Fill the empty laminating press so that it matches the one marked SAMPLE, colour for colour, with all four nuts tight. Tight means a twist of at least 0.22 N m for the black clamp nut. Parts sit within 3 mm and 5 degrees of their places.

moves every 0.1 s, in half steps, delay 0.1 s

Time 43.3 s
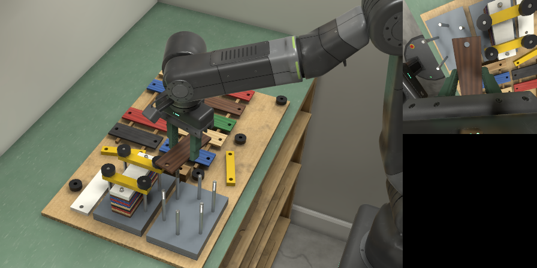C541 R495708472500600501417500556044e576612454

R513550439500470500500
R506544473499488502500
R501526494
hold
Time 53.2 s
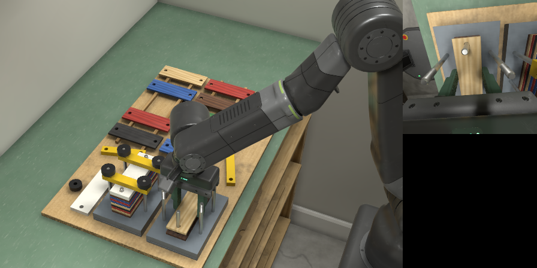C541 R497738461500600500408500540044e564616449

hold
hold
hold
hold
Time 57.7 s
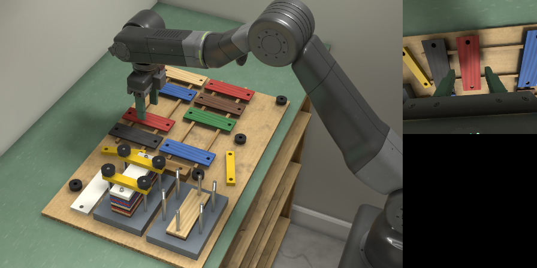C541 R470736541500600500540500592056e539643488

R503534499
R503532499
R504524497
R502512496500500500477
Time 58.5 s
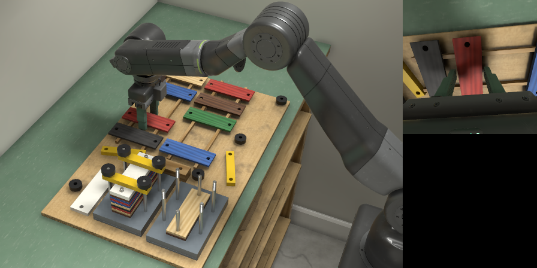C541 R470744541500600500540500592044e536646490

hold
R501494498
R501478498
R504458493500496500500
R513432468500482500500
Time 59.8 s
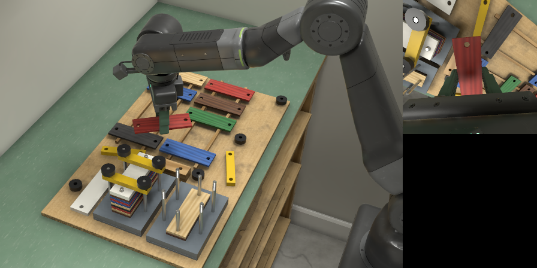C541 R483717502500600500467500594044e561619464

R542470382500432500500
R543470380498432499500
R542470382498434499500
R537476392498442499500
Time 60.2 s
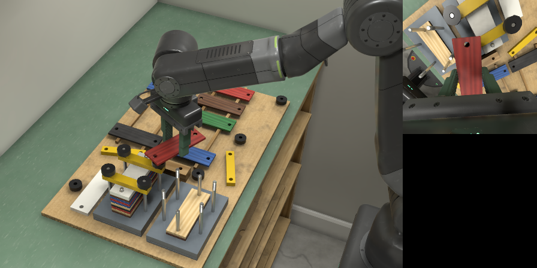C541 R492711477500600500426500567044e574612453

R532486408498450499500
R521512441498468499500
R510536474500484500500
R503546495
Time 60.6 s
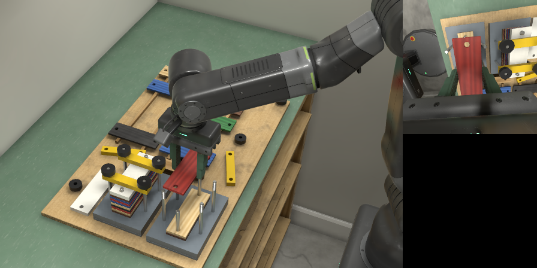C541 R497710461500600500409500542044e579611450

R502540501
R502522501
R502508501
hold
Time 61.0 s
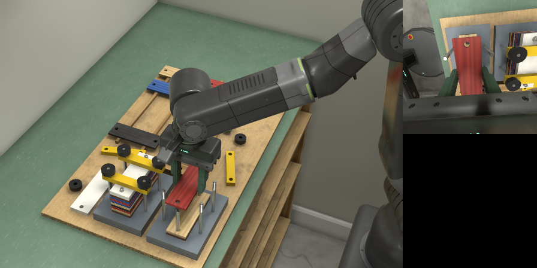C541 R497718460500600500408500540044e576612449

hold
hold
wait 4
R503516504
R503532504
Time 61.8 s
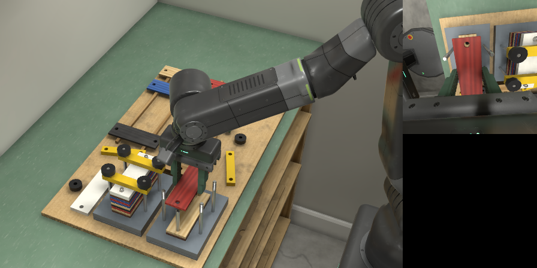C541 R497719461500600500408500540044e575612449

R502536501
R503534499
R502550501
R502564501
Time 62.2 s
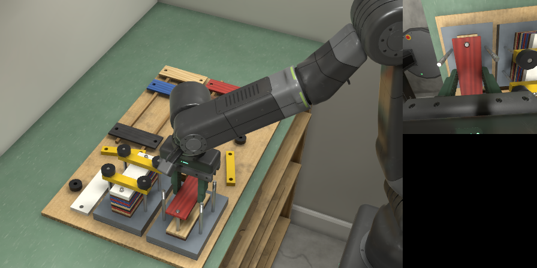C541 R497728461500600500408500540044e570614449

R502558501
R502538501500500500512
R503518499
hold
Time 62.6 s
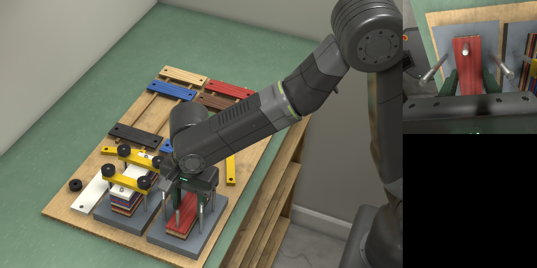C541 R497737461501600500408500540044e565616449

hold
R502498501
hold
R502496501
R502478501
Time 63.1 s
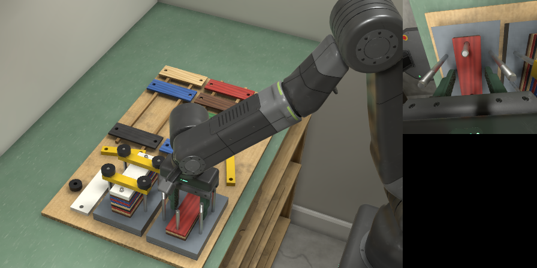C541 R497738461500600500408500540056e564617448

R502454501
R502420501
R503400499
R503410499
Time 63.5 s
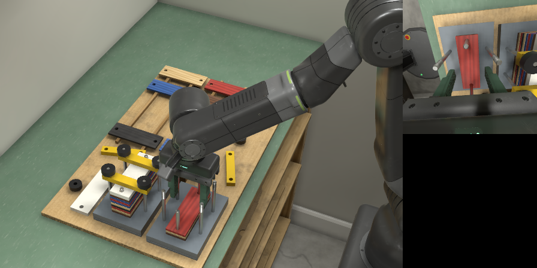C541 R497725461500600500408500540056e570614449

R504438500
R502470501
hold
hold
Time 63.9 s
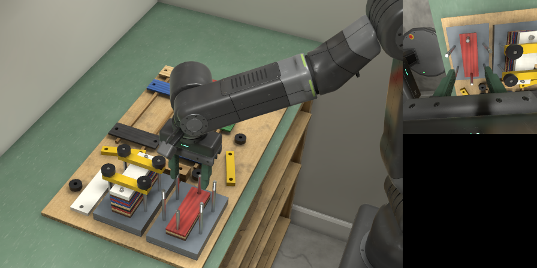C541 R497714461500600500408500540056e577611449

hold
R493490517499510502500
R481484538499524502500
R465490572500548500500
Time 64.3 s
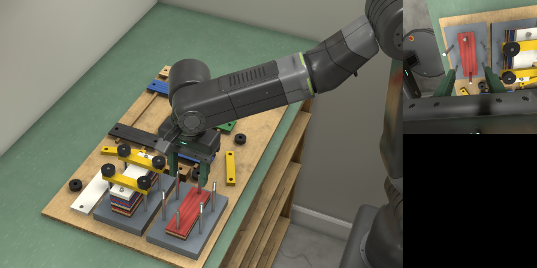C541 R496713463500600500411500545056e577611450

R449500600500570500500
R440508618500582500500
R437510623500586500500
R436512625500586500500
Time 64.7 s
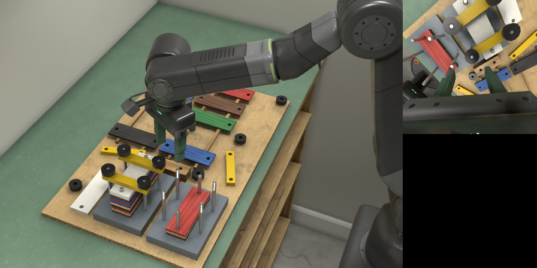C541 R483714488500600500451500587056e563618459

R439516624502584501500
R440526622502584501500
R441538616502582501500
R447562604500572500500
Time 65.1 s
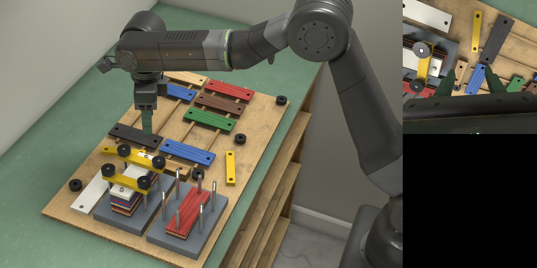C541 R470720514500600500511500599056e547630472

R456578583502558501500
R475574550502536501500
R491556520502516501500
R498530504
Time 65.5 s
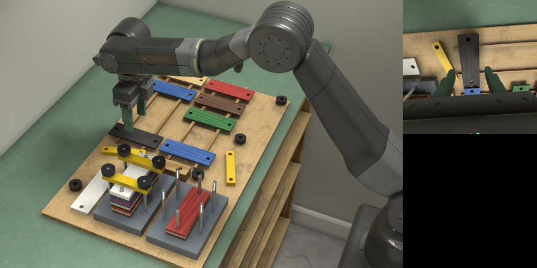C541 R464734526501600500540500592056e537641480

hold
R501500498
hold
hold
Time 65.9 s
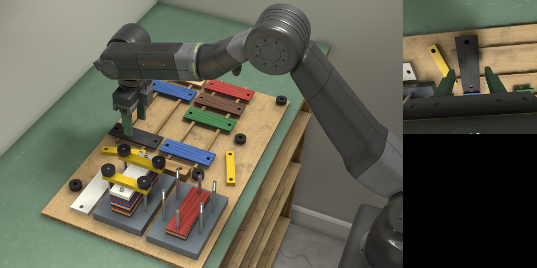C541 R463736526500600500540500592056e536642481

hold
R501498498
R502498496
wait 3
R500512500
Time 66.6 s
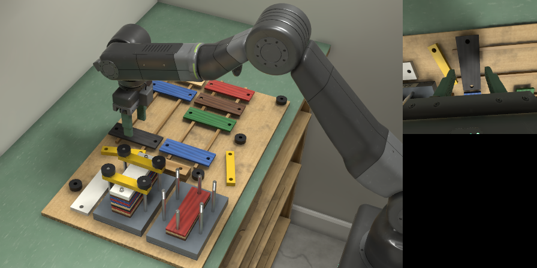C541 R463736526500600500540500592056e536642480

R500526500
R503534499
R503532499
R503522499
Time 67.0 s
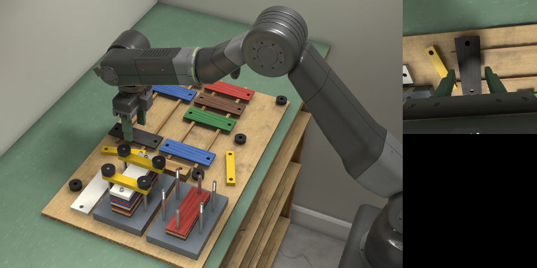C541 R463741526500600500540500592056e535644481

R501512498499500502477
R501504498
hold
hold
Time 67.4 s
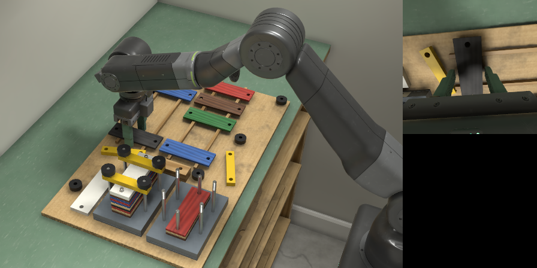C541 R463744526500600500540500592046e534645481

hold
hold
R503494499
R503476499
R507452492500496500500
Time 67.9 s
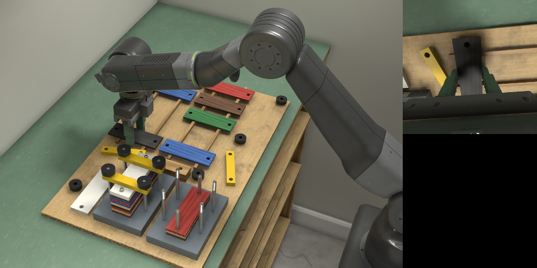C541 R463744526500600500540500592044e535644481

R517422468500480500500
R532402442500460500500
R544400417501444498500
R553414404501434498500
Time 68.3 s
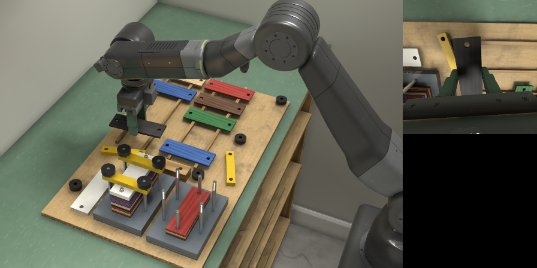C541 R466729520499600500526500597044e541635476

R556426394500428500500
R558434390498424499500
R560440387498422499500
R562446383498420499500
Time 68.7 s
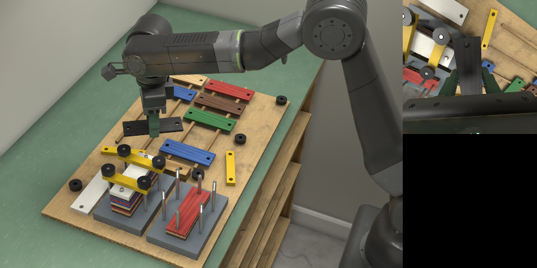C541 R478713498500600500475500597044e557621463

R565458383500418500500
R565478383501418498500
R557520392499426497500
R547558411498440499500
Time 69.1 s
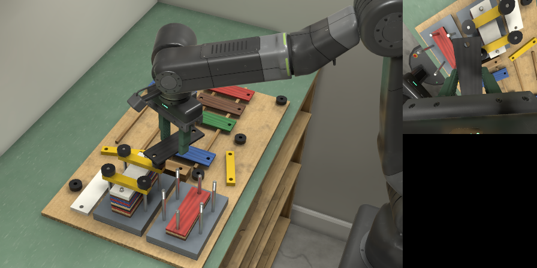C541 R492705470500600501420499560044e577611451

R529568447498462499500
R513554480
R505532496
R503512499499500502500
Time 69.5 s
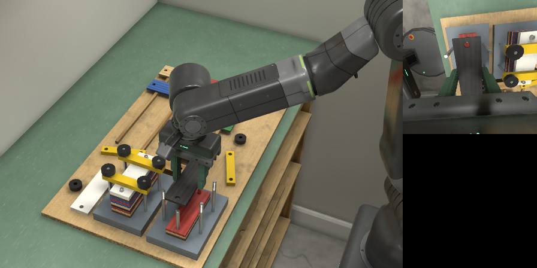C541 R497716461500600500409500541044e576612449

hold
hold
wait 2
R501498503
hold
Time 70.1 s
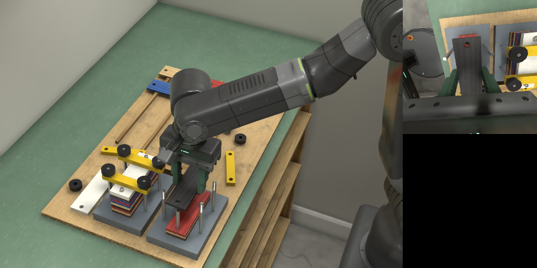C541 R497718461500600500409500541044e576612449

hold
hold
R502516501
R502530501500498500500
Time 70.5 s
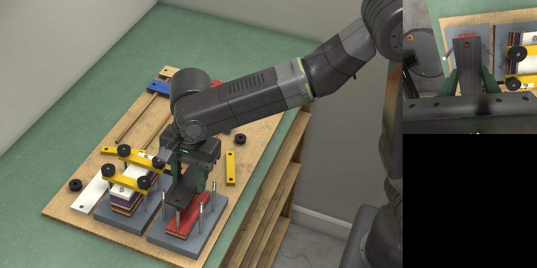C541 R497719461500600500409500541044e575612449

R502534501
R503532499
R503546499
R503560499
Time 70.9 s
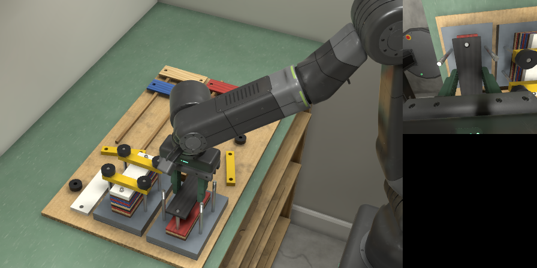C541 R497728461500600500408500540044e570614449

R502552501
R502534501500500500512
R503516499
hold
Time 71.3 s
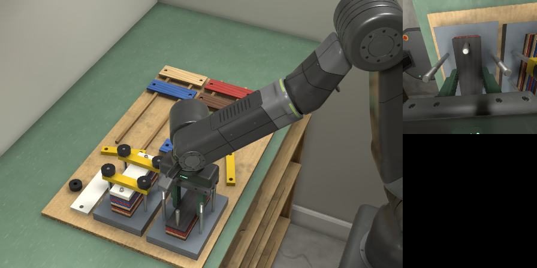C541 R497736461500600500408500540044e566616449

hold
R502494501
R502480501
R502458501
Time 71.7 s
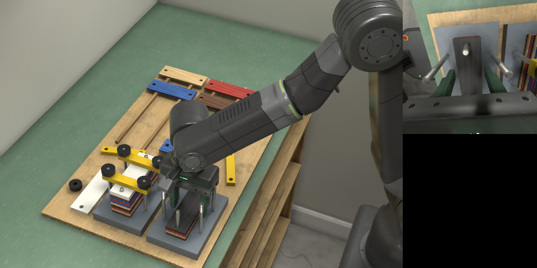C541 R497735461500600500408500540056e566616449

R502426501
R502404501
R502416501
R502444501
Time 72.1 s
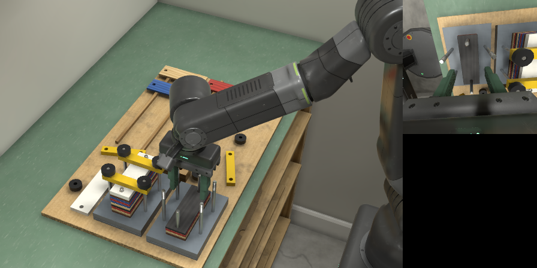C541 R497720461500600500408500540056e574612449

R502472501
hold
hold
hold
R500492516500504500500
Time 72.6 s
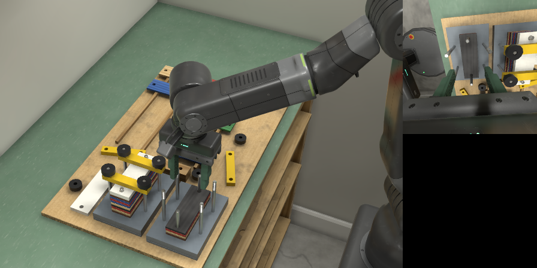C541 R497715461500600500408500540056e577611449

R500488537500512500500
R496494573500526500500
R495506605500536500500
R496516623500542500500
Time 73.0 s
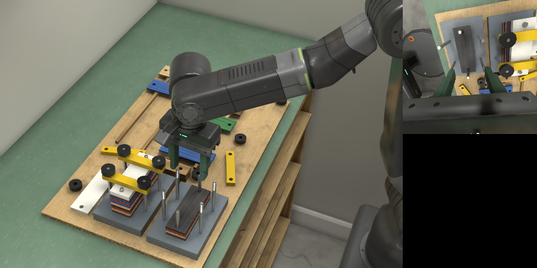C541 R496713472500600500414500552056e575612454

R496520628502546501500
R496520628502546501500
R494520627500546500500
R496520628500546500500
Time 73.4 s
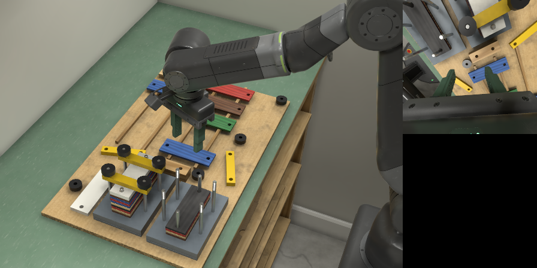C541 R495717495500600500432500574056e570615461

R496520628502544501500
R496520628503544499500
R494520627503546499500
R494520627502546501500
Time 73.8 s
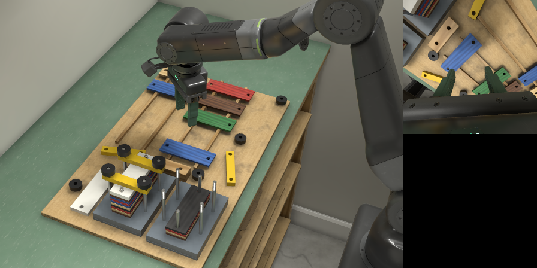C541 R494722526501600499464501593056e559623478

R496518628502544501500
R496518628502544501500
R494520627502546501500
R495520625502546501500
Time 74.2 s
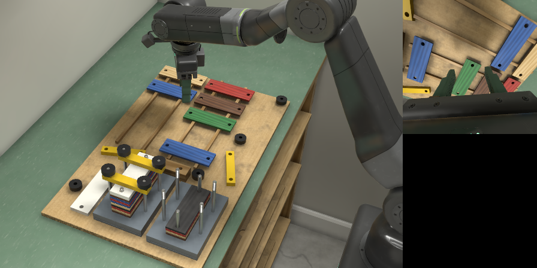C541 R493726553500600500497500600056e552634494

R493520624500544500500
R494522622500542500500
R495526612502540501500
R498528579502530501500
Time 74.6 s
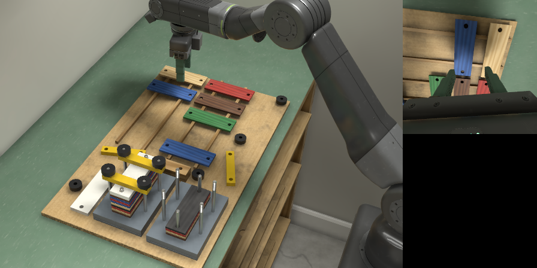C541 R491731580500600499529501596056e546652511

R498526545502518501500
R499514518
hold
hold
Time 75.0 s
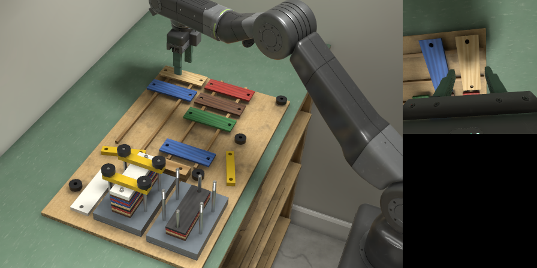C541 R491736589500600500540500592056e544659516

hold
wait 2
R500498496
hold
R500496496
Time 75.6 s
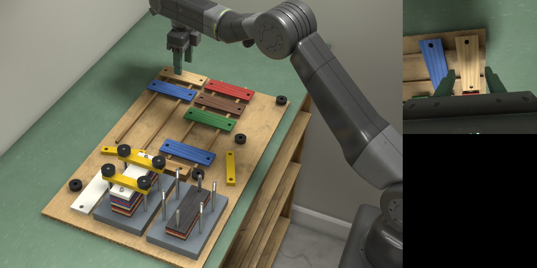C541 R491736589500600500540500592056e544658515

hold
hold
hold
R502512496
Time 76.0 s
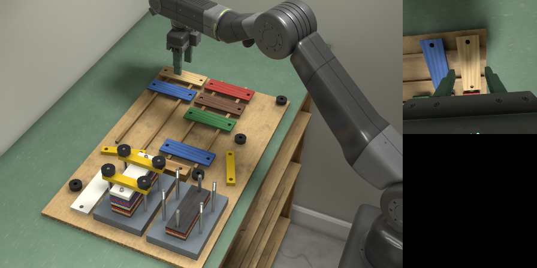C541 R491736589500600500540500592056e544658515

R502526496
R501534498
R501532498
R501522498
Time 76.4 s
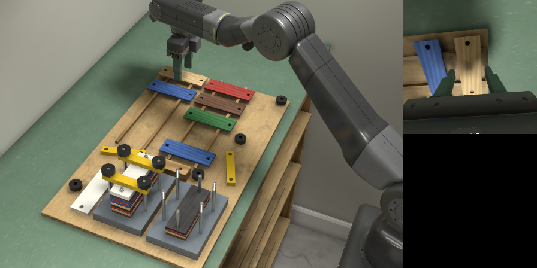C541 R491742589500600500540500592056e544660516

R501510498500500500477
hold
R502500496
hold
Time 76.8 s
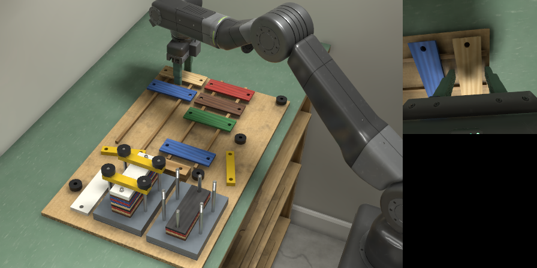C541 R491744589500600500540500592054e543661516

hold
hold
R501494498
R501478498
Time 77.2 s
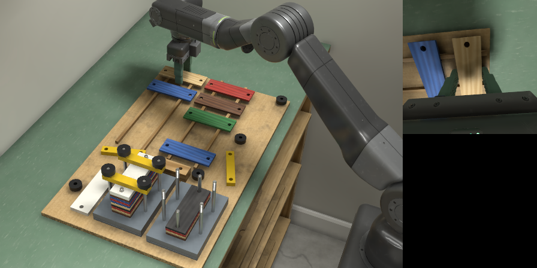C541 R491744589500600500540500592044e543661516

R501454494
R502426471502492501500
R504408443500480500500
R505416409500468500500
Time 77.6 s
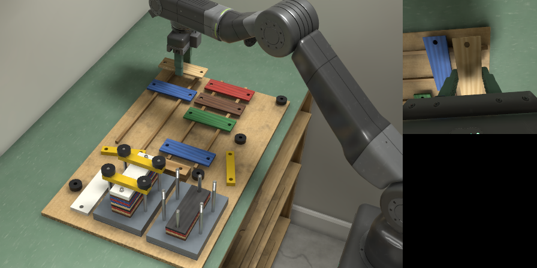C541 R491733585500600500536500593044e545656514

R506440385500460500500
R507460371501456498500
R509470368498456499500
R507480367498454499500
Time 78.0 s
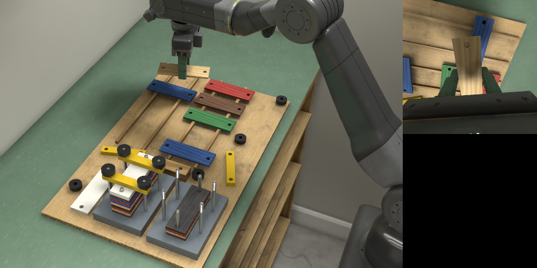C541 R492721558500600500503500600044e553633494

R509484368500454500500
R508486365500454500500
R508486365498454499500
R508486365498454499500
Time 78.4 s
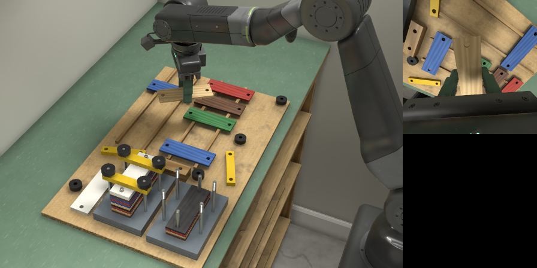C541 R494718529500600501469499595044e561622477

R509486368498454499500
R509486368500452500500
R509488368500452500500
R510488366498454499500
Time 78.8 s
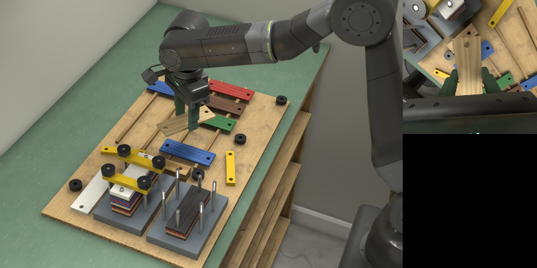C541 R495716501500600501438499579044e569615463

R507488367498454499500
R507486367497454501500
R508488370497456501500
R510494387498460499500
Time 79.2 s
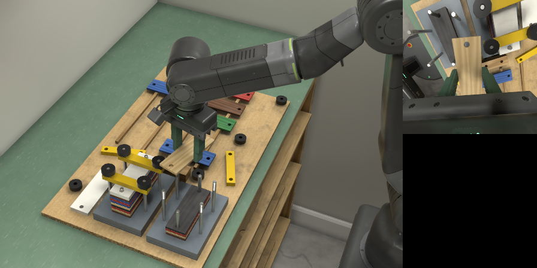C541 R496713473500600500416500554044e576612453

R506504410500468500500
R504520447499482502500
R502530480497494501500
R501522498
